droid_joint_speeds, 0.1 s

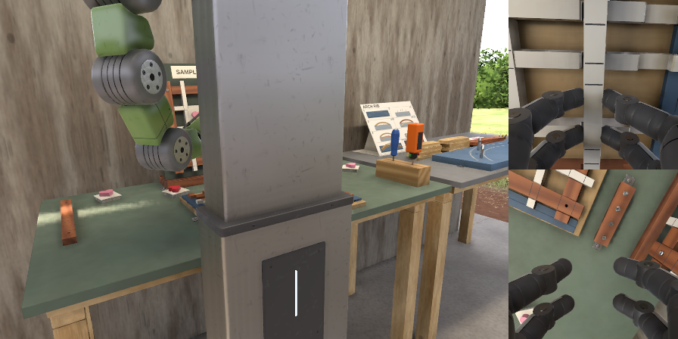R joints 30 10 69 39 105 165 49, 502 -444 1101, 0 0 -100, 90 44 0, 35, tips 18 -25 146, 18 25 146, -18 25 146, -18 -26 146. L joints -52 -1 17 94 123 143 86, 313 -99 903, 0 1 -100, -1 100 1, 10, tips 18 13 146, 18 -13 146, -18 -13 145, -18 13 145. Torso joints 817. Base. Camera -606 316 1210, 85 -47 -24, -49 -87 -3

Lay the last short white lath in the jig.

[0.00, 0.00, 0.00, 0.00, 0.00, 0.00, 0.00, 0.73, 0.000, 0.000, 0.000, 0.000, 0.000, 0.000, 0.000, 0.000, 0.000, 0.000, 0.000, 0.000, -0.02, 0.00, -0.01, 0.00, 0.02, -0.03, 0.05, 1.00, 0.000, 0.000, 0.000, 0.000, 0.000, 0.000, 0.000, 0.000, 0.000, 0.000, 0.000, 0.000, 0.000, 0.000, 0.000, 0.00]
